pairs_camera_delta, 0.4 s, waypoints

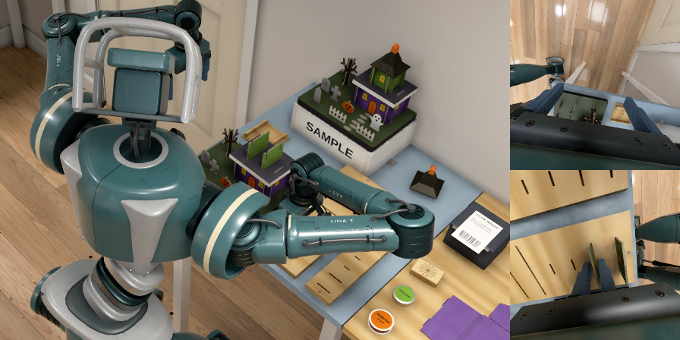R 95 145 1687, -9 70 71, -69 47 -55, 16. L -175 -218 1828, -9 70 71, 69 -47 55, 110. Base. Camera 1320, 9 -70 -71

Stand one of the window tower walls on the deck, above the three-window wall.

R: position x=+0 y=+0 z=+0 grip=-16 | L: position x=+0 y=+0 z=+0 | base forward=+0 left=+0 turn_left=+0.0
